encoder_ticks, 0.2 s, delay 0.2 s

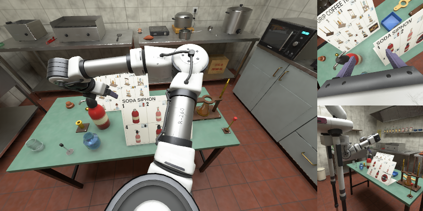R joints 29 114 -85 116 -98 96 110, 711 183 1105, 52 -22 -83, -40 -92 -1, 88. Torso joints 681. Base. Head -7 46. Camera 250 -10 1474, 69 -8 -72, -12 -99 0
2376,3349,1085,3364,935,3138,3303,88,681,0,0,2048,1968,2569

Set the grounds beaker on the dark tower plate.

2167,3301,1035,3322,805,3129,3273,88,683,0,0,2048,1967,2568
